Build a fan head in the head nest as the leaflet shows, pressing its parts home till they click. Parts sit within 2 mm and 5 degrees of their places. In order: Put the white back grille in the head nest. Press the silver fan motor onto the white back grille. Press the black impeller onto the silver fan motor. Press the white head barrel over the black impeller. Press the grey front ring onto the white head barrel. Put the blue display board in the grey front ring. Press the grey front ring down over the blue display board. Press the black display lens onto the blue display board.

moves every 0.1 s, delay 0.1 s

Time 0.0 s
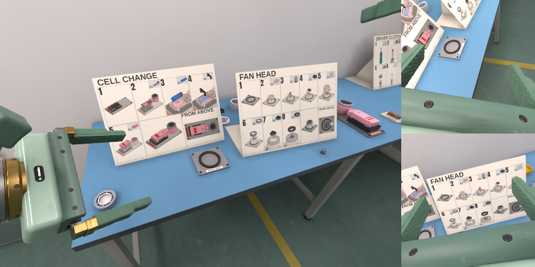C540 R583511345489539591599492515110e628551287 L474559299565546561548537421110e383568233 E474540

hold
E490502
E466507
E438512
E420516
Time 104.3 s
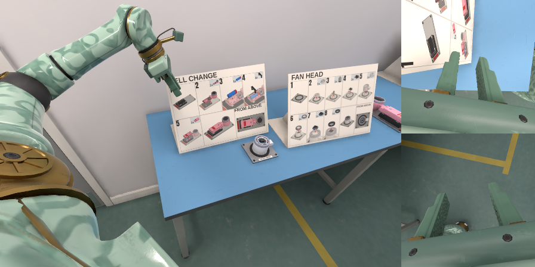C544 R651564224533589531568500427054e610541144 L481582382540591507518500402024e408553330 E540544

B535460575
B535460574
B534460572
B532461570
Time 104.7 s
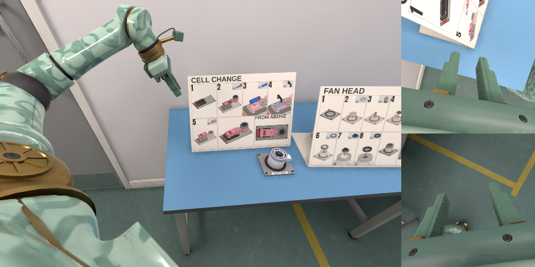C544 R651564224533589531568500427054e610541144 L481583382540591507518500402024e408553330 E540544

B532462570
B531464567
B530464565
B528465562
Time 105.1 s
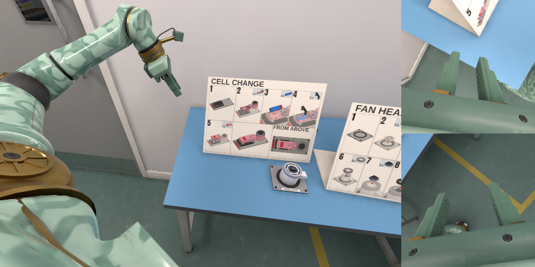C544 R651563224533589531568500427054e606541141 L481583382540591507518500402024e409553332 E540544

B527468558
B526469556
B524471552
B522473549
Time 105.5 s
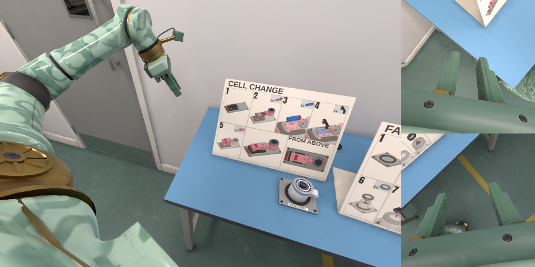C544 R651564224533589531568500427054e607541141 L481583382540591507518500402024e409553332 E540544

B520475545
B518477541
B517479537
B515481533
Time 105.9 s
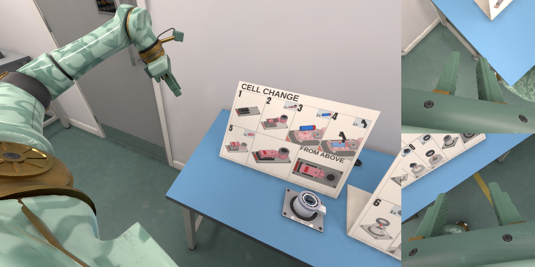C544 R651564224533589531568500427054e608541142 L481583382540591507518500402024e409553331 E540544

B513484529
B510487524
B508489519
B506492514
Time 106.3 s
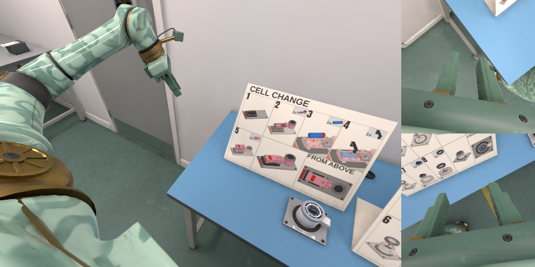C544 R651564224533589531568500427054e610541144 L481583382540591507518500402024e409553330 E540544

B505494510
B503497506
B500498503
B498496506
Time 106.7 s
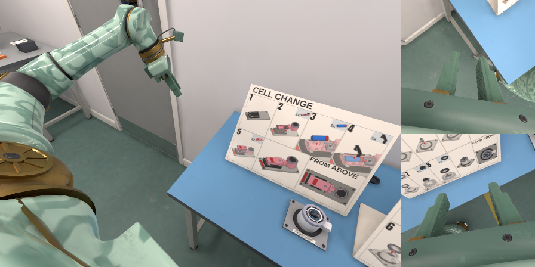C544 R651564224533589531568500427054e610541144 L481583382540591507518500402024e408553330 E540544

B497491513
B496486520
B494481527
B492477533
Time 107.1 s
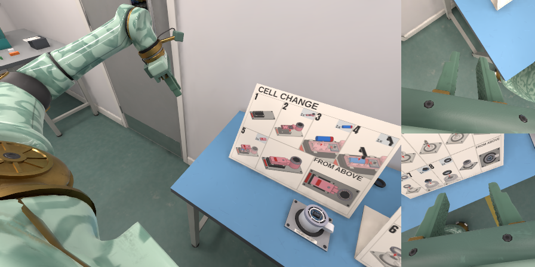C544 R651564224533589531568500427054e610541143 L481583382540591507518500402024e409553330 E540544

B491473540
B491469546
B490464551
B489461556
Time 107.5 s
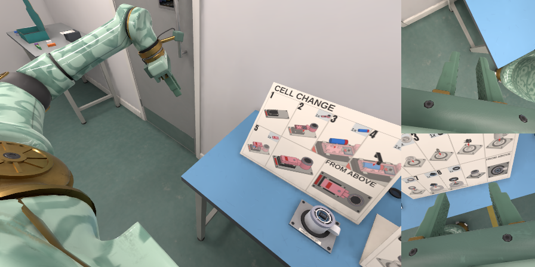C544 R651563224533589531568500427054e611541143 L481583382540591507518499402024e409553330 E540544

B488458561
B487455564
B487453568
B487452569
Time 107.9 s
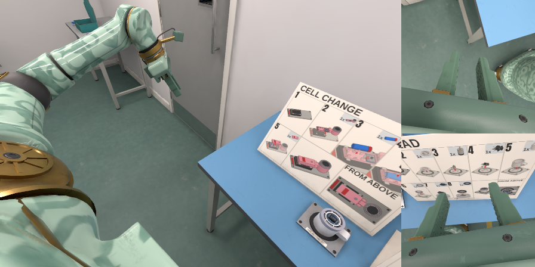C544 R651563224533589531568500427054e608541143 L481583382541591507518500402024e411553334 E540544

B486450571
B486449573
B486449574
B486449574
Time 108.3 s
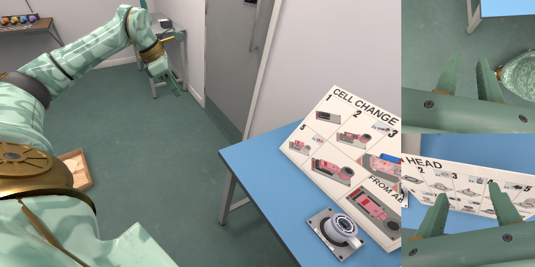C544 R651563224533589531568500427054e611541144 L481583382541591507518500402024e409553330 E540544

B486450572
B487451570
B487452568
B487455565
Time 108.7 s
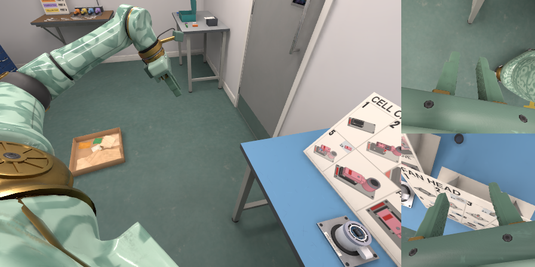C544 R651563224533589531568500427054e607541143 L481583382541591507518500402024e410553335 E540544

B488457562
B488460558
B489463553
B490467547
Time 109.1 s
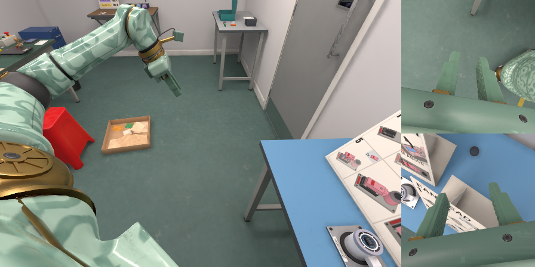C544 R651564224533589531568500427054e611541144 L481582382540591507518500402024e409553330 E540544

B491471542
B493475536
B494480529
B495484523
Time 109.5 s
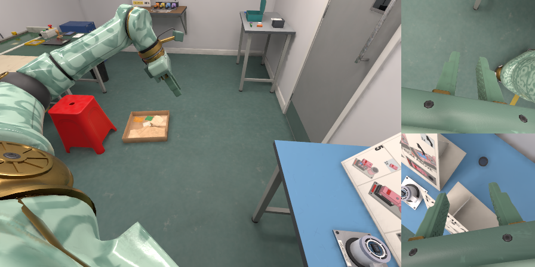C544 R651564224533589531568500427054e609541144 L481582382540591507518500402024e409553332 E540544

B496489516
B498494509
hold
hold
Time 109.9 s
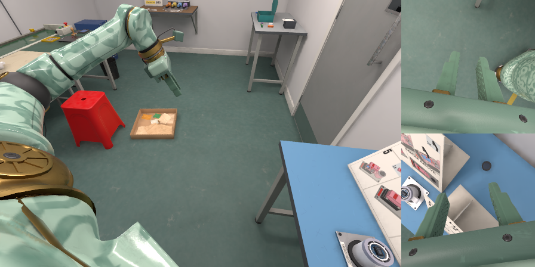C544 R651564224533589531568500427054e610541144 L481583382540591507518500402024e409553330 E540544

hold
hold
E499500
E485500
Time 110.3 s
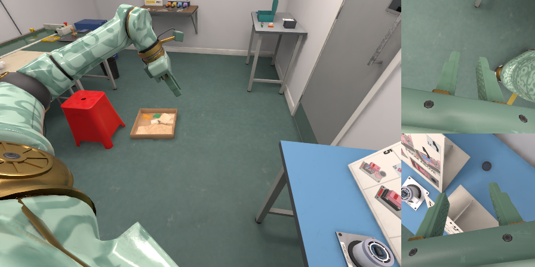C544 R651563224533589531568500427054e611541144 L481583382540591507518500402024e409553330 E540544

E458500
E424500
E393500
E372500
